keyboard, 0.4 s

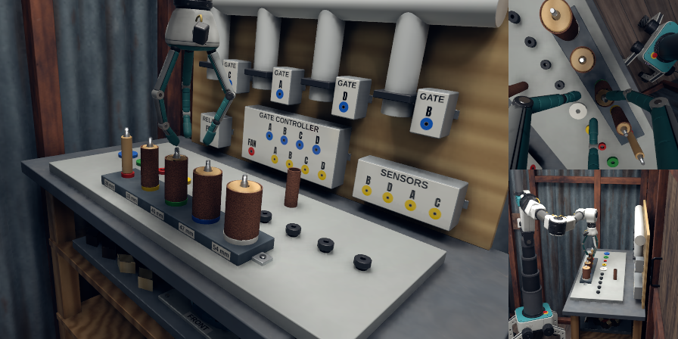R -96 179 674, 0 100 0, -97 0 23, 47, tips 0 -29 199, 25 15 200, -26 16 199. Base. Camera 1196, 2 32 95, 100 -7 0

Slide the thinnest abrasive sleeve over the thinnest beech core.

> d80 f5 w26 z5
